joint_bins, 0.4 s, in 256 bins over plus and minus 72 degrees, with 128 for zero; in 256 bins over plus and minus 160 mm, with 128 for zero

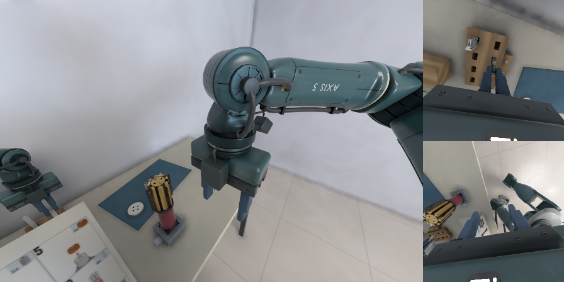R joints 117 29 -83 122 -59 94 141, 287 -63 304, 0 1 -100, -71 -70 -1, 64. L joints 103 62 -120 73 -79 75 -123, 497 477 96, 0 0 -100, 75 -66 0, 10. Torso joints 317. Base. Head -9 29. Camera 119 -14 531, 86 -13 -49, -15 -99 0

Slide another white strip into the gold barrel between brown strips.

128 128 128 128 128 128 128 147 136 128 131 130 128 139 138 0 128 128 128 128 128 128
